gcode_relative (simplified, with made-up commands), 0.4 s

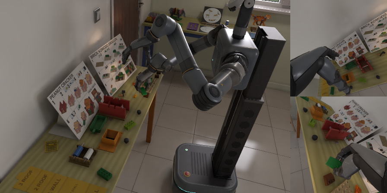R 530 -33 68, 0 1 -100, 87 50 0, 26, tips 16 28 123, 26 70 124, 6 69 124, -13 42 57. L 543 246 423, 0 0 -100, -100 0 0, 96, tips 17 13 122, 29 -106 123, 6 -107 125, -18 -107 121. Camera 424 1286 977, 5 -81 -59, -99 -12 7

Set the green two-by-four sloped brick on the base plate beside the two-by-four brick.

T1 G91 G1 X-3.2 Y-42.3 Z8.0 A0.0 B-0.2 C-15.0 S11.0
